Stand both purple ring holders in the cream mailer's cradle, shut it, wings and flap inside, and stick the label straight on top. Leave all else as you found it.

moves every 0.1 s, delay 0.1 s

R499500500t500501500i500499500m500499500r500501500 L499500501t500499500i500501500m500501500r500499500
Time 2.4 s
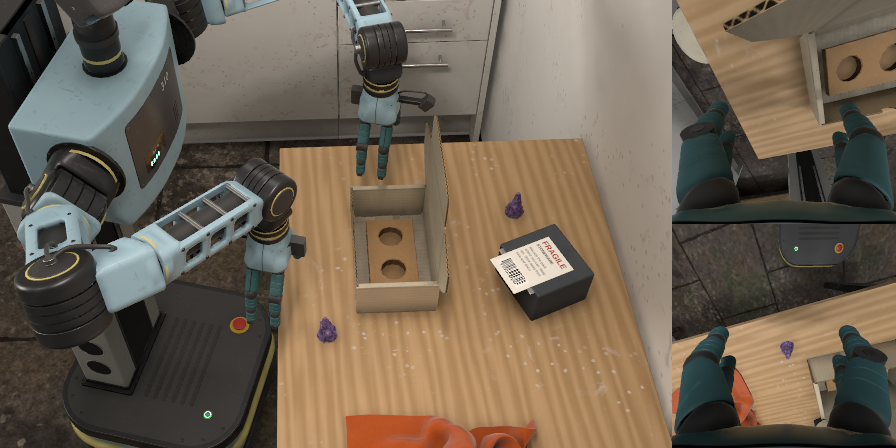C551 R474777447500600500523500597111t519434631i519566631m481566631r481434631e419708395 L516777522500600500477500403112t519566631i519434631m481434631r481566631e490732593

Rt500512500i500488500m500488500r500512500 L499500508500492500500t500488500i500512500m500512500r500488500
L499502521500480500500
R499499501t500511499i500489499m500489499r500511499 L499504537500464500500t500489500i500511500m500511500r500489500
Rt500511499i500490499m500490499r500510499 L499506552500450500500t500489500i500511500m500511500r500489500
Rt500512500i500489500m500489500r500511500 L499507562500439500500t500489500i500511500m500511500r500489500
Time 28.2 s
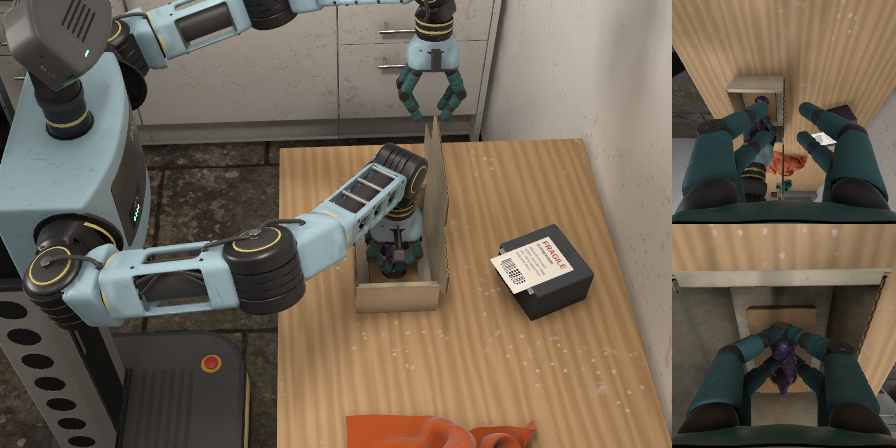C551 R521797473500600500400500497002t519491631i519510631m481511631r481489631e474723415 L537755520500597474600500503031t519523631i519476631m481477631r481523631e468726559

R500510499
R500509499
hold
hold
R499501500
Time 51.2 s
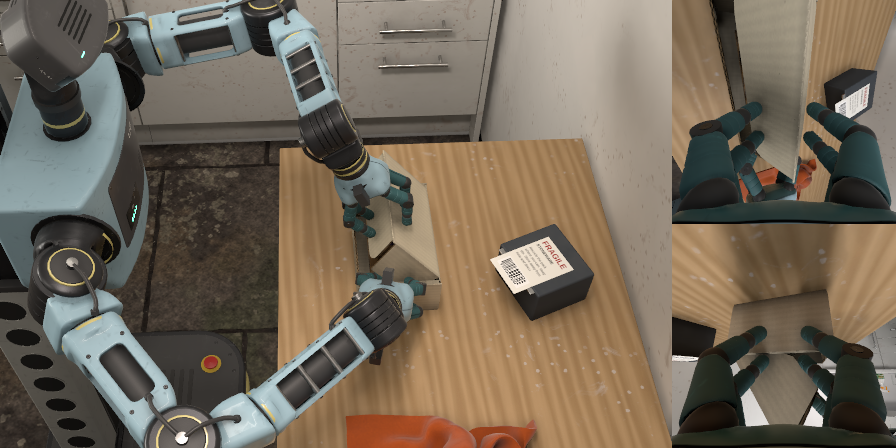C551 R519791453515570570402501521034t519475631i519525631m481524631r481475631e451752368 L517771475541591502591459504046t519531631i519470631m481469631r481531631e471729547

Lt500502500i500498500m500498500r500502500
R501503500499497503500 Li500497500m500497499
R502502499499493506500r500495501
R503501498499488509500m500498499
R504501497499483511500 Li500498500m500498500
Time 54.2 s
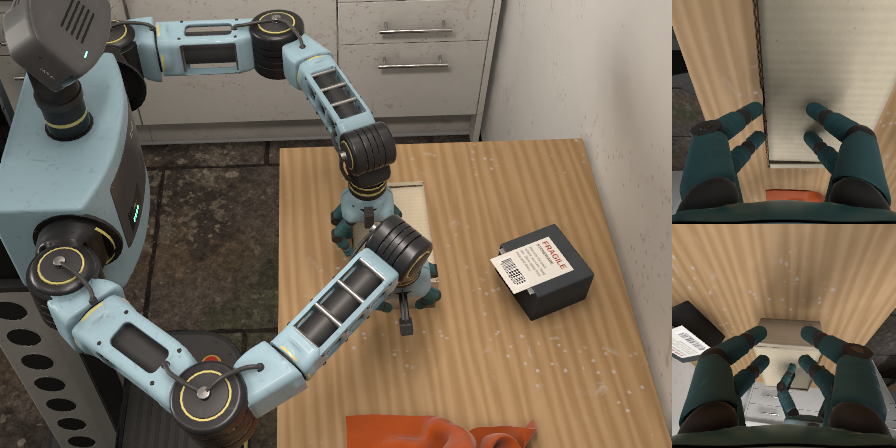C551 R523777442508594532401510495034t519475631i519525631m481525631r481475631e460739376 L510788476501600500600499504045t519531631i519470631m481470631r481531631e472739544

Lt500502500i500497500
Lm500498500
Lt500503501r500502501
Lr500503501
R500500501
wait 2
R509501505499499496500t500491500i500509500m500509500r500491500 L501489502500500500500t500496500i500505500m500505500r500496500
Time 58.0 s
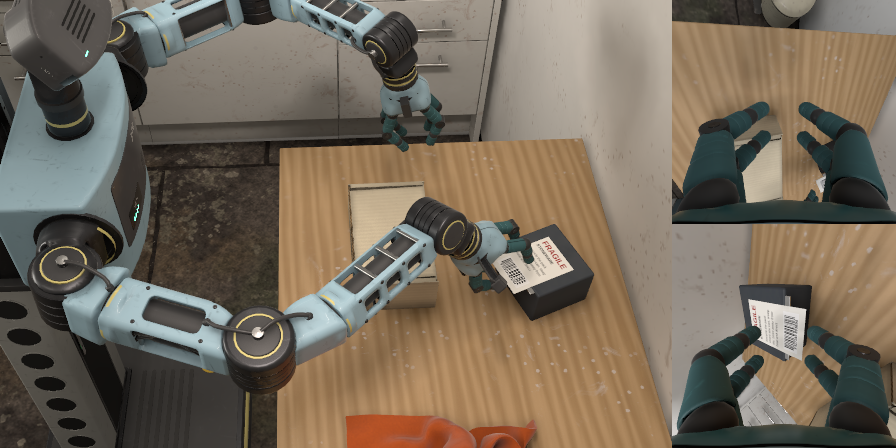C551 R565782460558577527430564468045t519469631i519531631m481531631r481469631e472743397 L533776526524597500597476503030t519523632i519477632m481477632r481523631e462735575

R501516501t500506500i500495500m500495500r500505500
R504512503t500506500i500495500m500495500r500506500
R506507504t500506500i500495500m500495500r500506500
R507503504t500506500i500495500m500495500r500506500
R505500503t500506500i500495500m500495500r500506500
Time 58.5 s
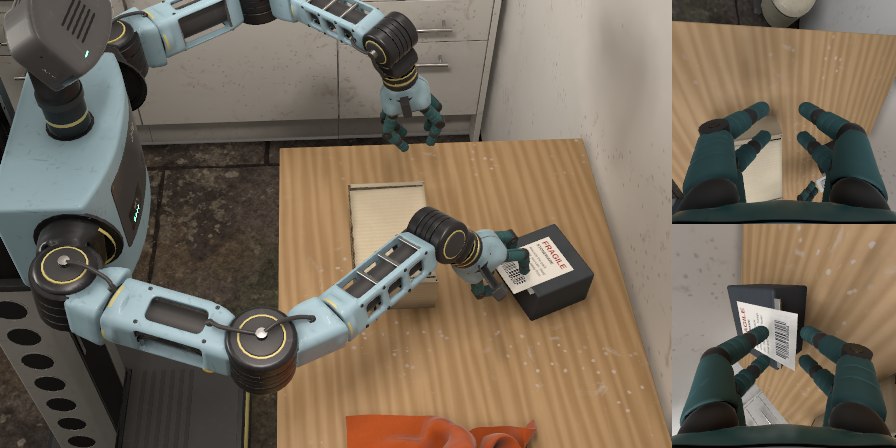C551 R566788460558577527430564468030t519478631i519524631m481524631r481476631e473746399 L533776526524597500597476503030t519523632i519477632m481477632r481523631e462735575

Rt500506500i500495500m500495500r500506500
Rt500506500i500495500m500495500r500506500
Rt500506500i500495500m500495500r500506500
Rt500506500i500495500m500495500r500506500
Rt500506500i500495500m500495500r500506500
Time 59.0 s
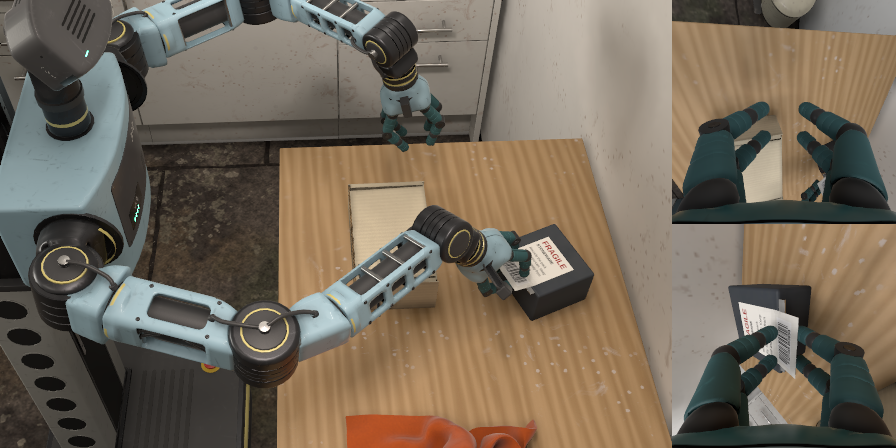C551 R568788461558577527430564468013t519487631i519517631m481517631r481485631e473746401 L533776526524597500597476503030t519523632i519477632m481477632r481523631e462735575

Rt500506500i500495500m500495500r500506500
Rt500505500i500495500m500495500r500506500
Ri500495500m500495500r500506500
Rt500501499i500498500m500495500
R499500500t500504498i500497499m500497499r500503498
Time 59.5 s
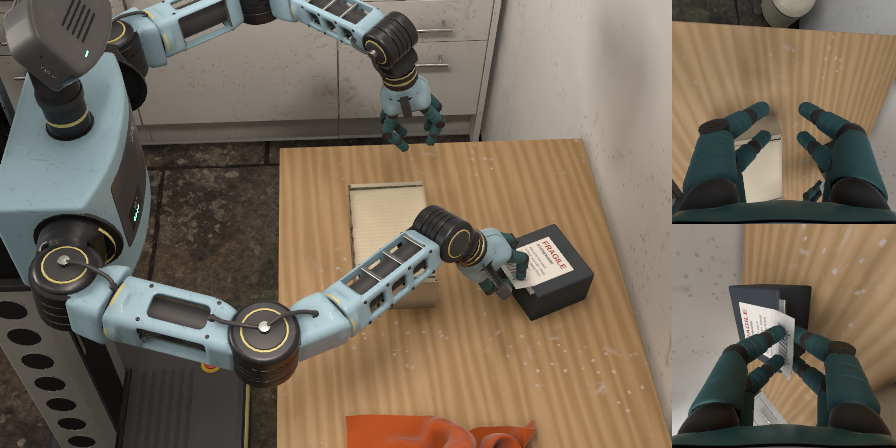C551 R568788461558577527430564468001t519494632i519511631m481511631r481493632e473746401 L533776526524597500597476503030t519523632i519477632m481477632r481523631e462735575

Rt500507497i500493497m500493497r500508496
Rt500510496i500488494m500488494r500512493
Ri500487494m500488494r500512494
hold
Ri500489495
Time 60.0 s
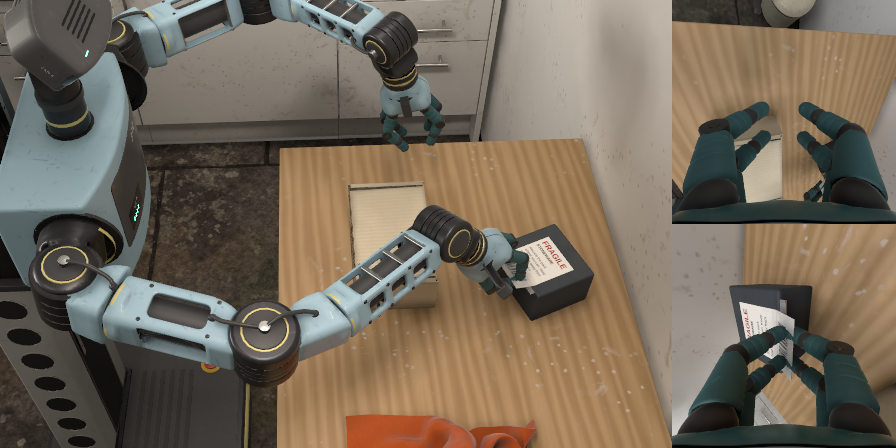C551 R568788461559576527430564468000t519496631i519509631m481509631r481495631e473746401 L533776526524597500597476503030t519523632i519477632m481477632r481523631e462735575

R498499499
R498493499
R497486499
R497480499
R496475498
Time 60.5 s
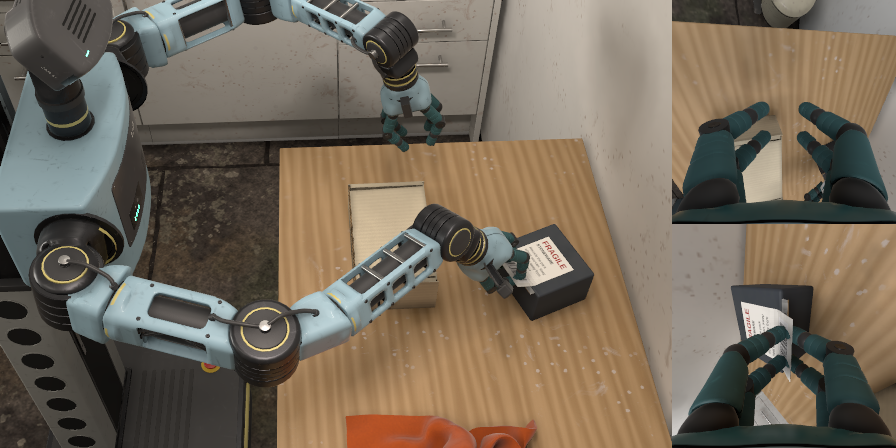C551 R568787461559576527430564468000t519496631i519509631m481508630r481495631e473745401 L533776526524597500597476503030t519523632i519477632m481477632r481523631e462735575

R496471498e501485500
R495468498
R494462498
R491457497
R483455500500502500500
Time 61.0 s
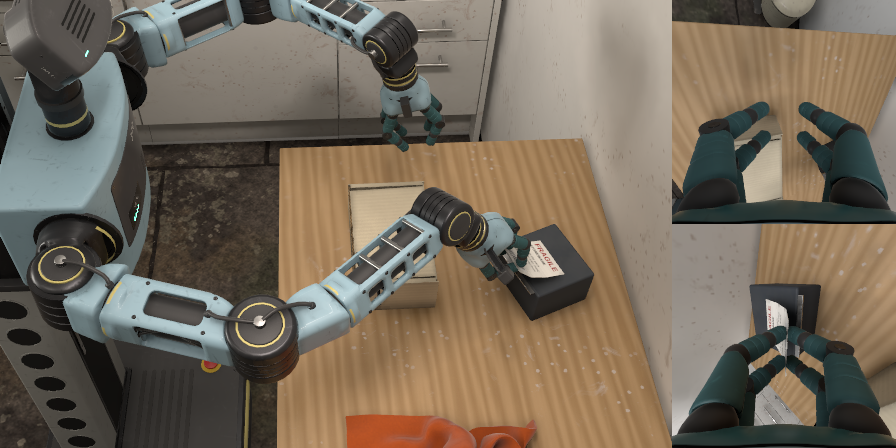C551 R567776461559577527430564468000t519497631i519509630m481507630r481496630e473740400 L533776526524597500597476503030t519523632i519477632m481477632r481523631e462735575

R473458506500504499500
R458471515500508498500
R445484523501512497500
R436494529501514497500
R432500532501515497500
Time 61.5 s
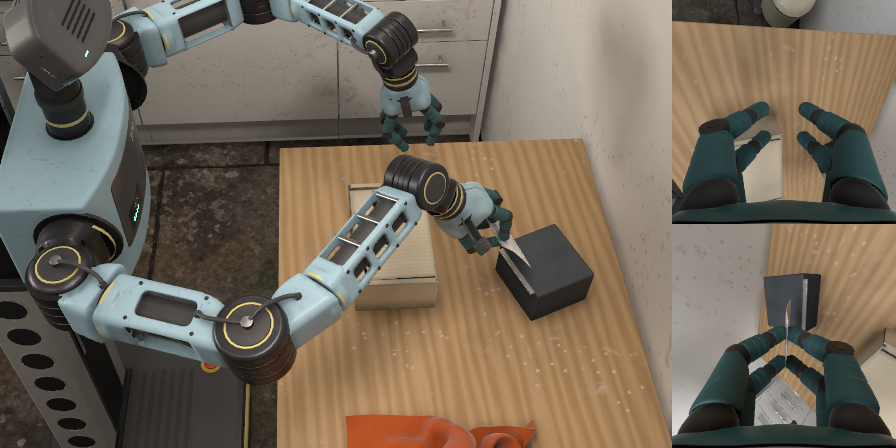C551 R557763464562575523430566473000t519497631i519509630m481507630r481496630e472734395 L533776526524597500597476503030t519523632i519477632m481477632r481523631e462735575

R430502533501515497500
R430503533501515497500
R430504533501515497500
R433506531501515498500e508492530
R443510525501512498500
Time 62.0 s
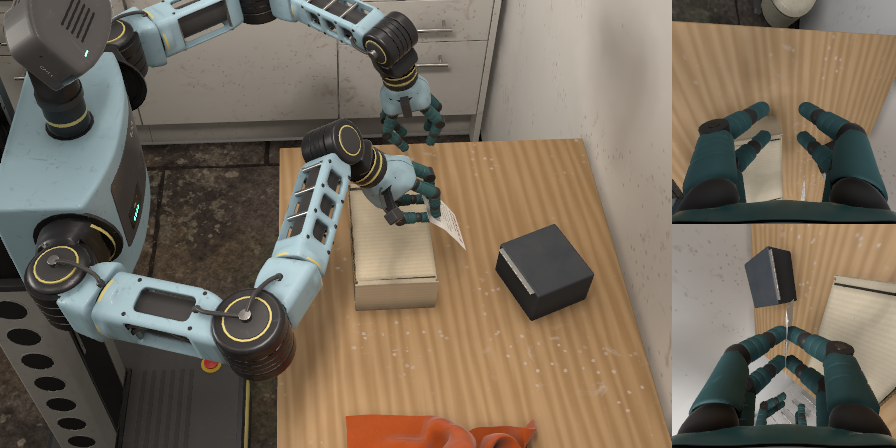C551 R532763476568572511429569488000t519497631i519509630m481507630r481496630e472732397 L533776526524597500597476503030t519523632i519477632m481477632r481523631e462735575

R457514518501509498500
R473513511
R485509505500503500500
hold
hold
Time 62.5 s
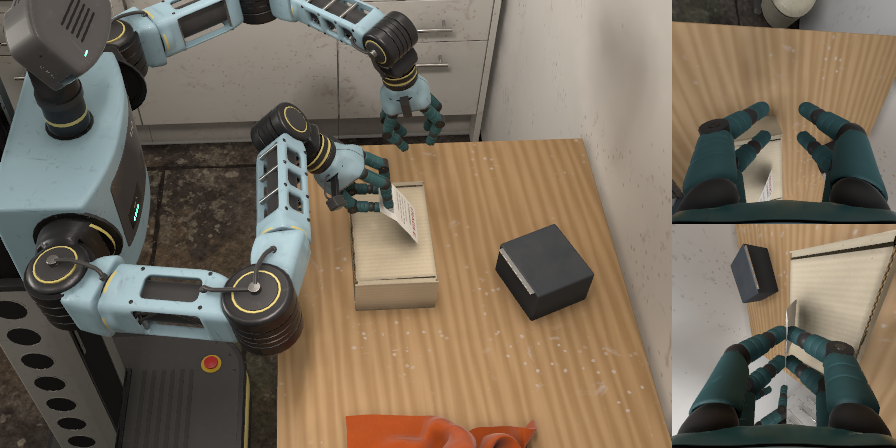C551 R516767483571570504430571496000t519497631i519509630m481507630r481496630e474731405 L533776526524597500597476503030t519523632i519477632m481477632r481523631e462735575

hold
hold
hold
R499506500498498500500 L500500489
R498512500497496500500 L502501478
R498518500 L504503463
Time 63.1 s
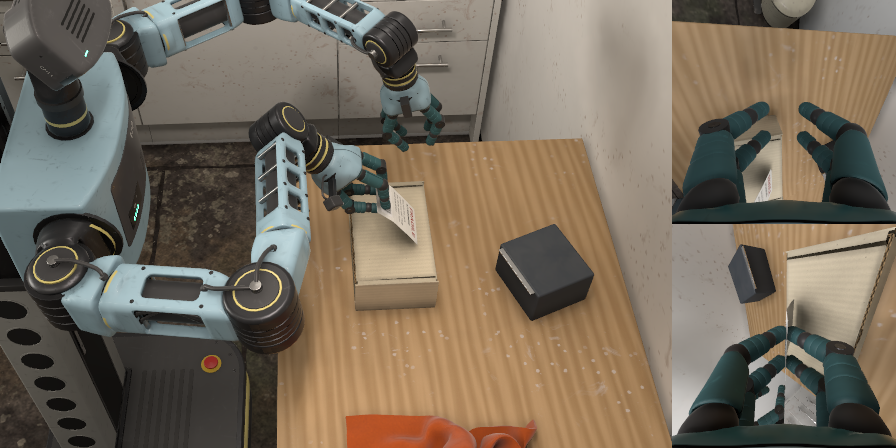C551 R516768483571571503429571497000t519497631i519509630m481507630r481496630e474731405 L533776526524597500597476503030t519523632i519477632m481477632r481523631e462735575

R497520499498498500500 L506504451500499500500
R495520499 L507505443
R493520499 L508505439
R492519499 L508505437m500500499
R492519499 L507505437500499499500
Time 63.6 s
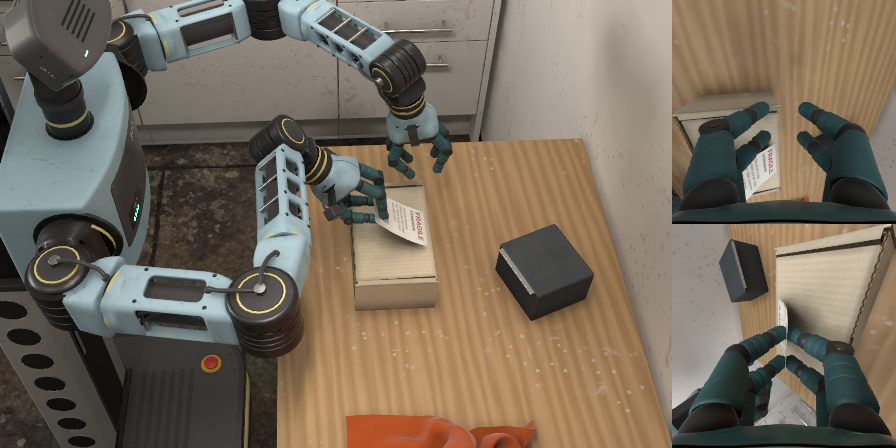C551 R515775484570571503429570492000t519497631i519509630m481507630r481496630e475734405 L535778511523597501597477504030t519523632i519477632m481477632r481523631e468735562

R492520499 L507507440
R493519499 L506510446
L504514460
R496508500 L502518475
L500518488
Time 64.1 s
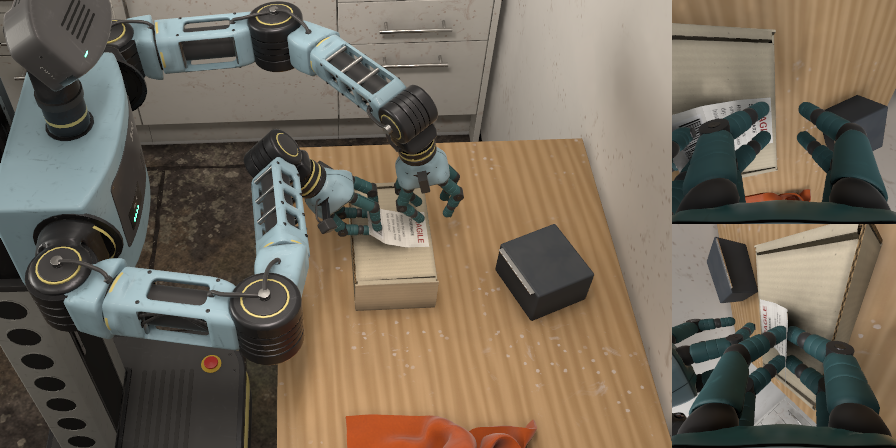C551 R512782483571571503430571492000t519497631i519509630m481507630r481496630e475737406 L538781487523597501597477505030t519523632i519477632m481477631r481523631e472735543

R498501501 L499517495
hold
hold
L499504500i500499500
hold
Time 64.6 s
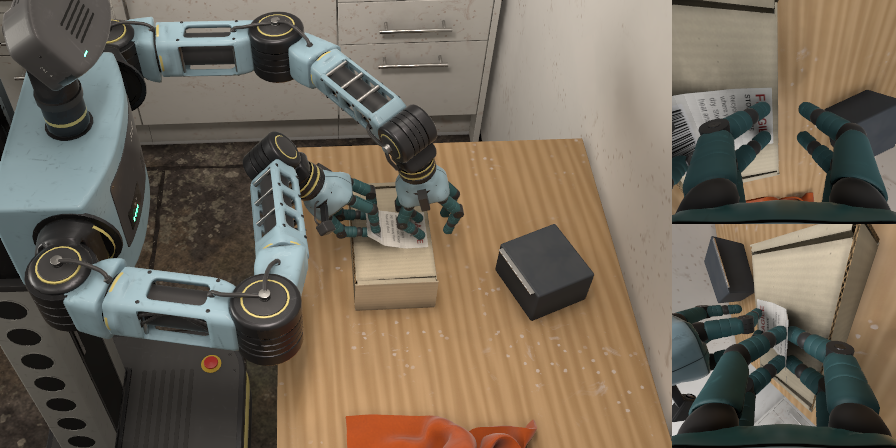C551 R512783483571571503430571492000t519497631i519509630m481507630r481496630e475738406 L538786484524597501597476505029t519523632i519478631m481477631r481523631e473737540

Lm500499501
Li500497500
Rt500506497i500492496m500493497r500508496 Li500497501
Rt500502499i500497499m500498499r500503499 Li500496501
Rt500499500i500501500m500501500r500499500
Rt500497500i500503500m500503500r500497500 Lm500498502
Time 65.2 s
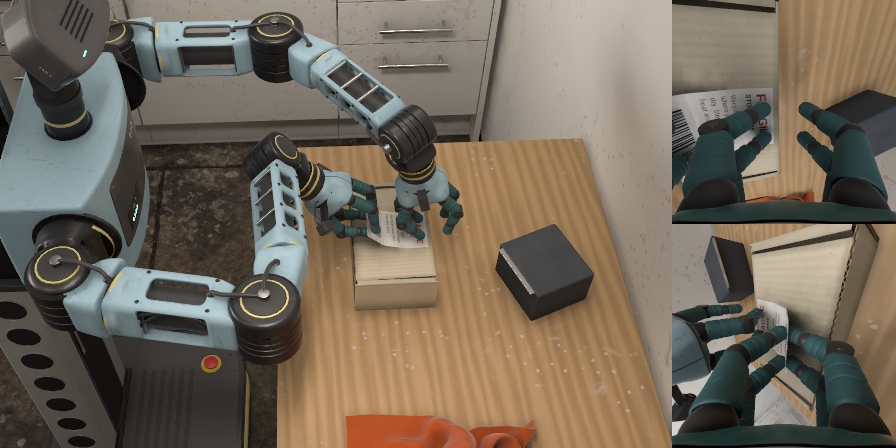C551 R512783483571571503430571492000t519497631i519509630m481508630r481495631e475738406 L537786484524597501597476504028t519523632i519479630m481478630r481523631e473738540

Rt500495500i500505500m500505500r500495500 Li500495502
Rt500481500i500518500m500517500r500482500
Rt500471500i500534499m500528501r500472500
Rt500473500i500538497r500474500 Lm500497501
Ri500534495m500514500 Li500495501
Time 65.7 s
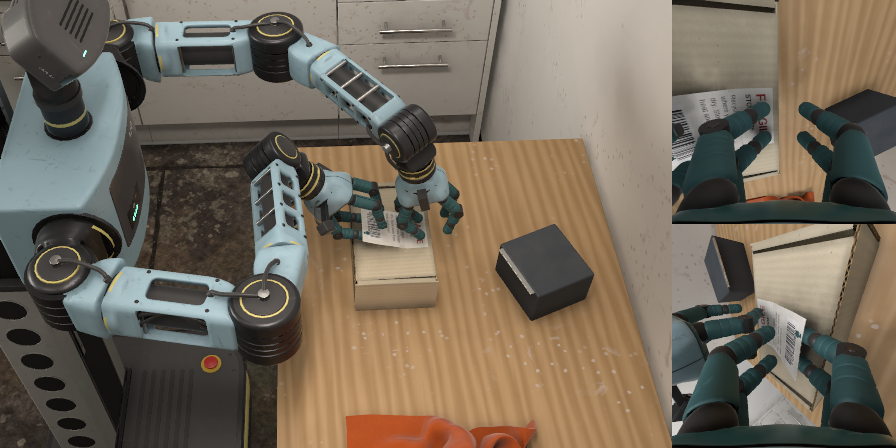C551 R512783484571571503430571492030t519478631i519525631m481524631r481479631e475738406 L537786484524597501597476504029t519523632i519478631m481478631r481523631e473738540

Ri500527495m500507500
Ri500526496m500506500 Li500497501
Ri500525496m500506500r500498500 Li500498501
Rt499497500i500525497m500506500r500498500
Rt500499500 Li500498501
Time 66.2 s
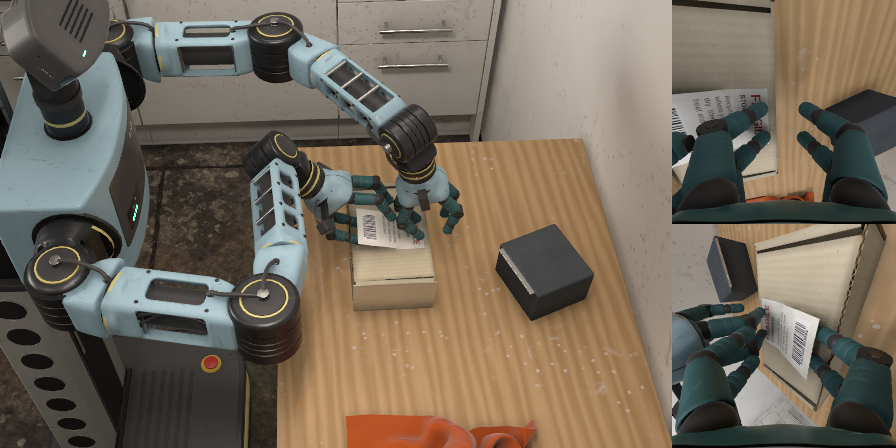C551 R512782483571570503430571492062t519462631i519541629m481537631r481463631e475737406 L537786484523597501597477505031t519523632i519476631m481477631r481523631e473737540

Ri500523498m500504500 Li500498501
Rm500504500
Rt500501500i500523498
Li500499501
R499505500500500500500
Ri500524498
R498504499
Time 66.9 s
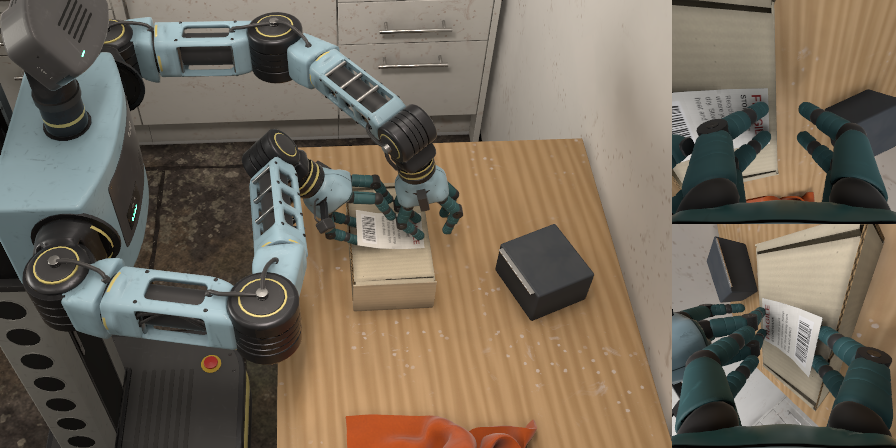C551 R512782483571571503430571492063t519462631i519542630m481539631r481462631e475737406 L537786484524597501597476505031t519523632i519476631m481477631r481523631e473738540

R492503499501501500500
R484501498 Li500499501
R476499498502502500500 Lm500498500
R472497497503502501500m500500499 L499503501500500500500
R470492489503502504500m500498500 L492500500500500502500
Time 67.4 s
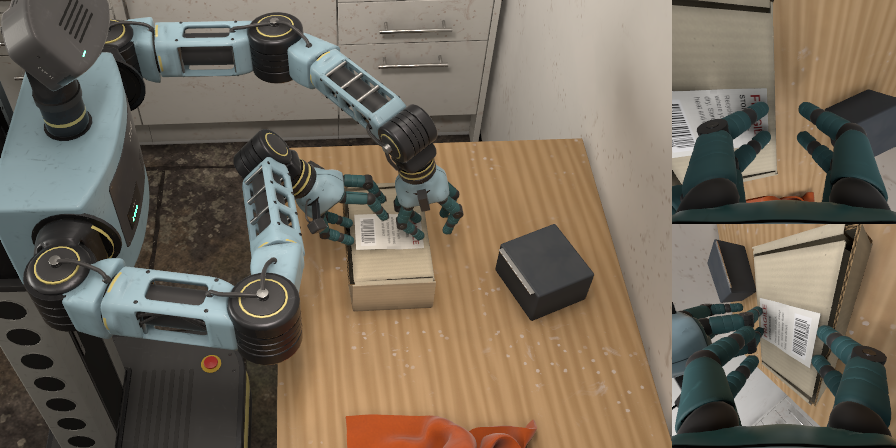C551 R508781483571570503430571493063t519462631i519542632m481541631r481462631e475737406 L537786484523597501597477505030t519523632i519477631m481477631r481523631e473738540

R472487479502502507500 L483497500500500505500i500499501
R482479463501502511500i500499499 L471496499499500510500
R490473449500502514500i500480502m500499500e482488449 L463496498499500513500
R496469439499501517500i500478502e475487441 L459499498499500514500i500499500m500501500
R499467434499501519500i500485501e469486439 L462504498499501514500i500501500
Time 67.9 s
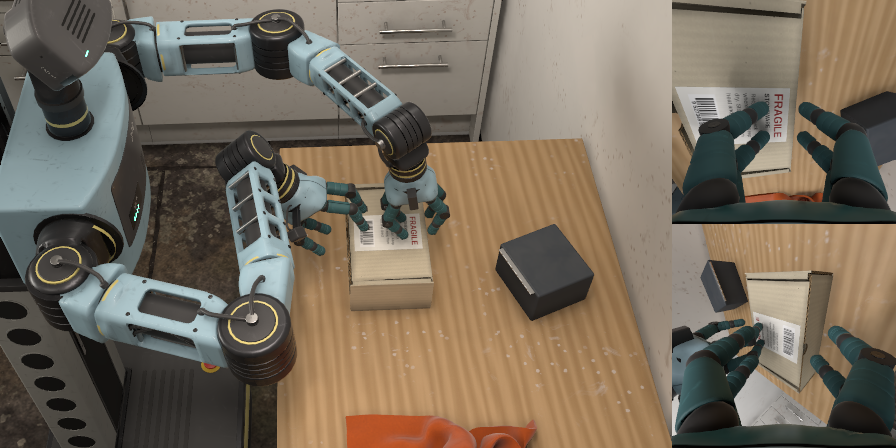C551 R500775472563578503423563496071t519462631i519549631m481539631r481462631e472736397 L529785484514599501599486505031t519523632i519476632m481476631r481523631e473737542

R500467433498500520500i500492500 L472510499i500501499
R501467435498500519500 L483515500
R501471443499500517500 L491513500500500503500
R500476454499500514500
R500485470
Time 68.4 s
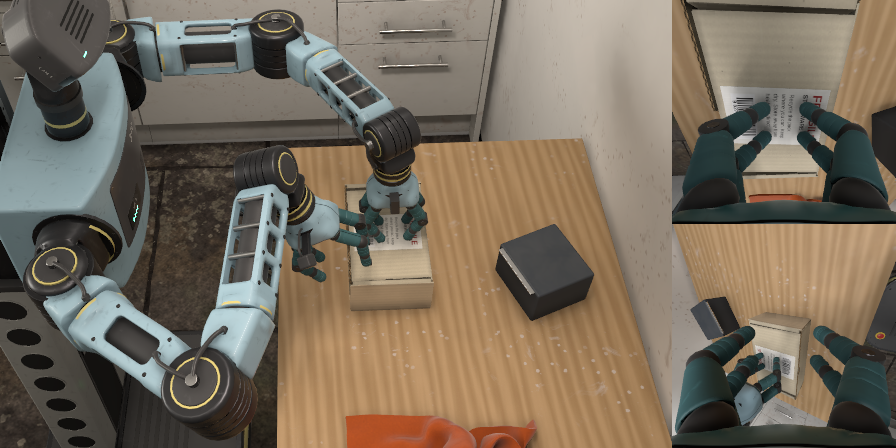C551 R499764448543590503410543496060t519462631i519538631m481538631r481462631e460732376 L521788483505600500600495504030t519524631i519478631m481478631r481523631e472739544

L499506501i500498501
L498499501t500498500m500497501
L495492501t500498499i500497501
R500499500 L486493500t500497499
L479497500t500498500
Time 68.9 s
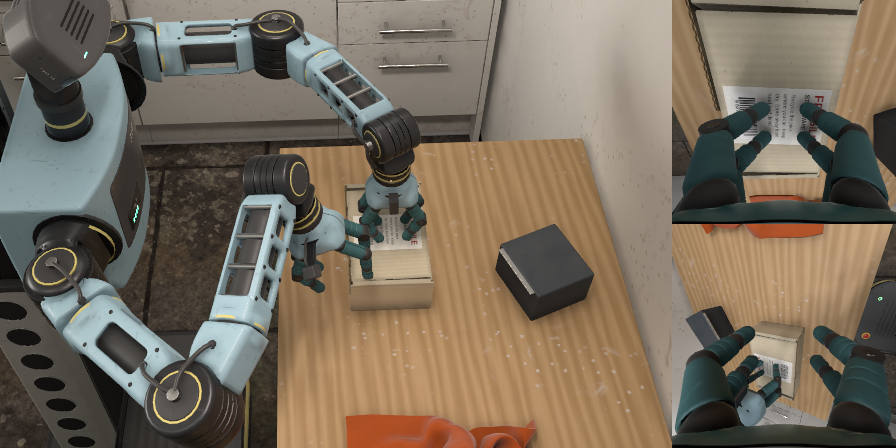C551 R500762443537593502407538495059t519462631i519538631m481538631r481462631e456731372 L520787483504600501600496505030t518523631i519477631m481477631r481523631e472739544

L480505500t500500501i500500499
L486512500i500501500m500501500
L494512500t500501500
hold
hold
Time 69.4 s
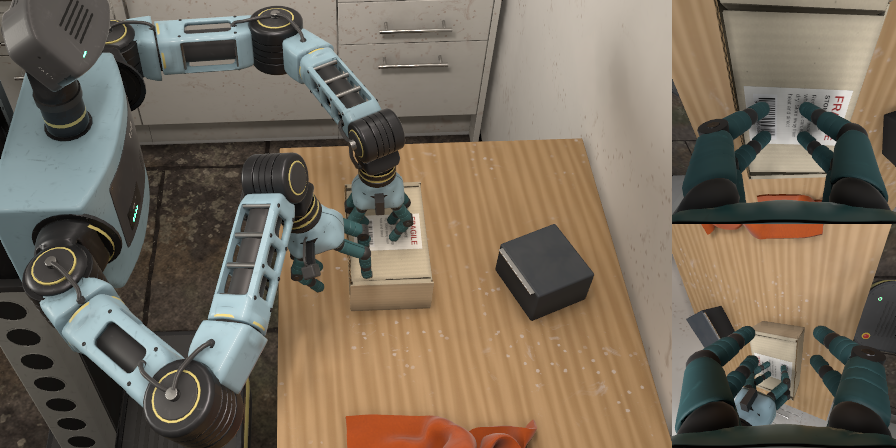C551 R499761443538593502408538495059t519462631i519538631m481538631r481462631e456731372 L515788483504600500600496505031t519524631i519478631m481478631r481523631e472740548

Lm500499500
Lt500498500
Li500498501m500498501
hold
Lt500497500m500498501
Li500498501
Lm500497501
Li500498501
R501500501 Lt500497500
Li500497501
hold
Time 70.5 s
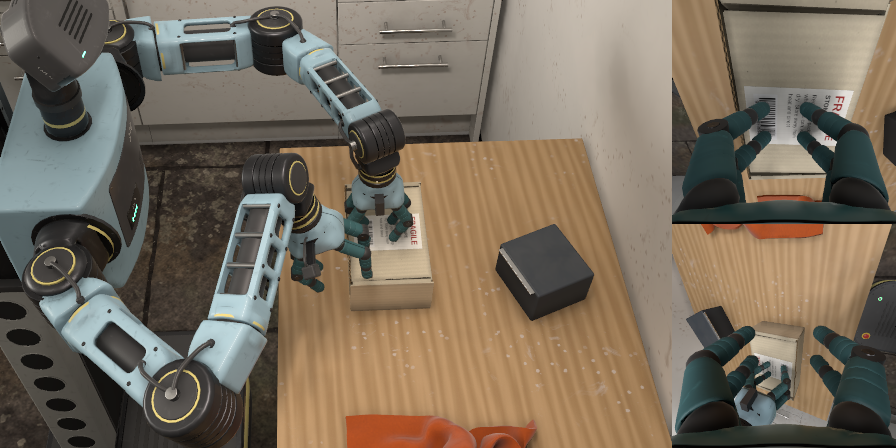C551 R499761443538593502408538495059t519462631i519538631m481538631r481462631e456731372 L515788483504600501600496504031t519524631i519478631m481478631r481523631e472740547

Lt500497500
hold
Lt500496500
hold
L499501501t500510500i500483500m500483501r500512500
L498489501t500516500i500478500m500477500r500515500
L495475508t500518500i500476500m500475500
L489460520500500499500i500489499m500485499
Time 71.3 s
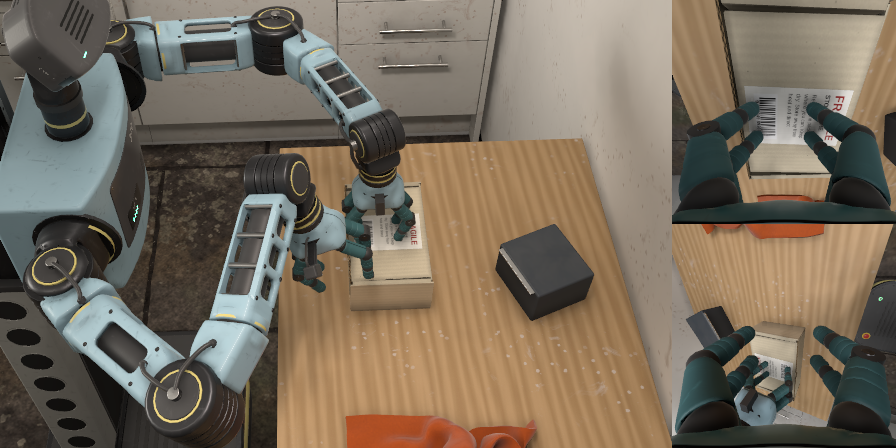C551 R500761443538593502407538495059t519462631i519538631m481538631r481462631e456731372 L515787483503600500600497504056t519535631i519462631m481463631r481534631e472740547

L481455534500500497500t500502500i500501500m500500499
L474459547500500496500t500498500i500506500m500506500
L471465556500500496500m500507500
L469469561501500496500
L468471562501500497500i500502500
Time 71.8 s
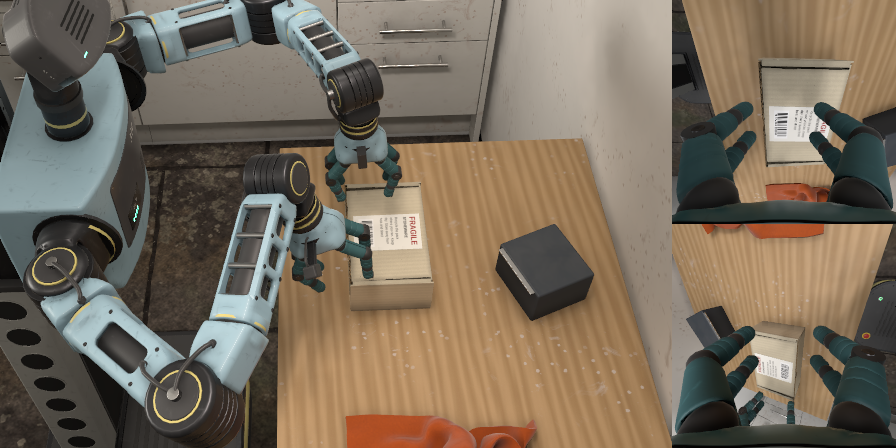C551 R500761443538593502407538495059t519462631i519538631m481538631r481462631e456731372 L509774495508600500600492505063t519539631i519460631m481459631r481538631e469734561

R499500500 L467471562501500497500
L469474557501500497500
L474478548501500497500
L481484535
L488491521
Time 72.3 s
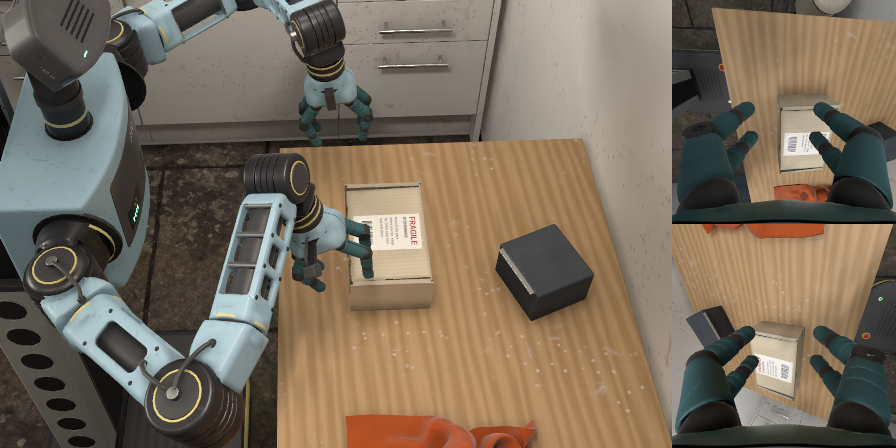C551 R500761443538593502407538495059t519462631i519538631m481538631r481462631e456731372 L498763518514599500599486505061t519538631i519462631m481462631r481538631e457732581

hold
hold
hold
hold
hold
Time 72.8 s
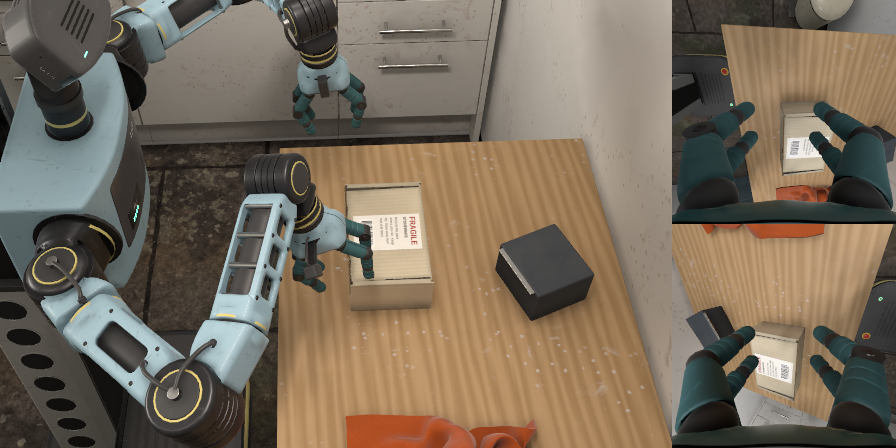C551 R500761443538593502407538495059t519462631i519538631m481538631r481462631e456731372 L496761522514599501599486504061t519538631i519462631m481462631r481538631e453732585

hold
hold
hold
hold
hold
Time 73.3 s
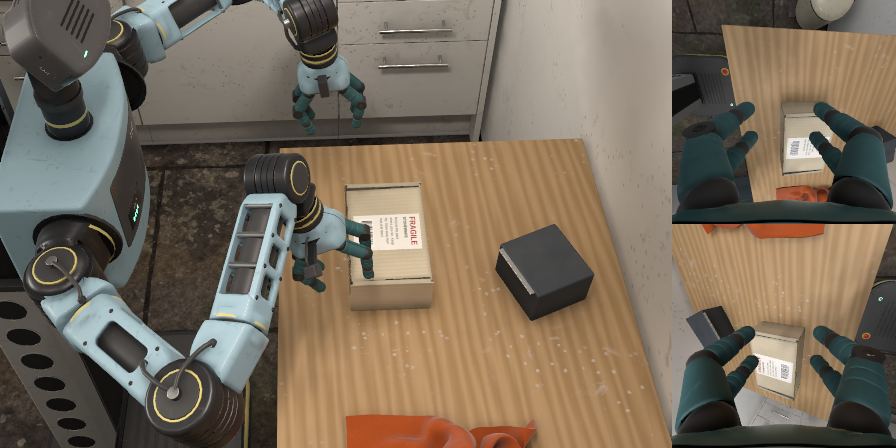C551 R500761443538593502407538495059t519462631i519538631m481538631r481462631e456731372 L496761522514599501599486504061t519538631i519462631m481462631r481538631e453732585

done
